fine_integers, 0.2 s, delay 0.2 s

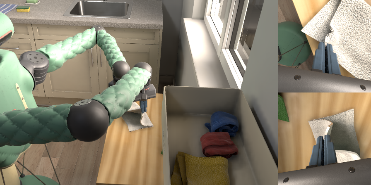R 619 295 102, 5 4 -100, -83 -55 -7, 2. L 461 379 38, -6 -1 -100, 97 -23 -6, 3. Camera 897 -750 933, -23 79 -56, 96 29 3
61895,29514,10175,-27186,14529,-471,216,46095,37895,3765,-24358,-19378,882,262

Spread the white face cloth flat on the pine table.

61870,29542,10179,-27191,14522,-470,265,46335,40583,6527,-25725,-17583,904,460
